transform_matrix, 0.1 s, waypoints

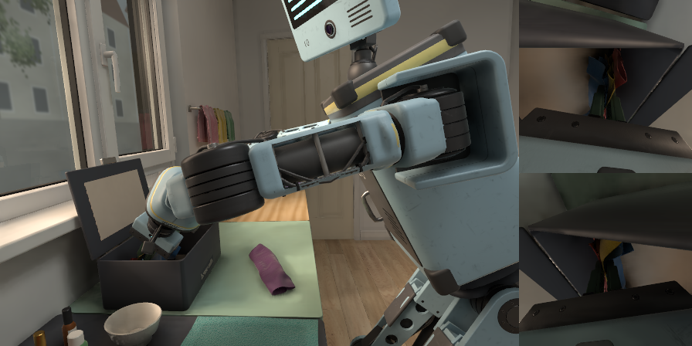R 670 -67 75, 59 23 -77, -79 -1 -61, 7. L 666 74 81, 58 -24 -77, 80 -1 60, 7. Base. Camera 266 774 389, 13 -98 -14, -99 -12 -5
right matrix: 0.154 -0.793 0.590 0.670 -0.972 -0.014 0.235 -0.067 -0.178 -0.609 -0.773 0.075; gripper: 0.007
left matrix: 0.155 0.797 0.584 0.666 0.970 -0.011 -0.242 0.074 -0.187 0.604 -0.774 0.081; gripper: 0.007
base: 0.000 0.000 0.000

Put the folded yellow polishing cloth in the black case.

right matrix: 0.141 -0.834 0.534 0.659 -0.973 -0.017 0.231 -0.067 -0.184 -0.552 -0.814 0.067; gripper: 0.006
left matrix: 0.144 0.837 0.527 0.656 0.970 -0.014 -0.243 0.074 -0.196 0.547 -0.814 0.074; gripper: 0.005
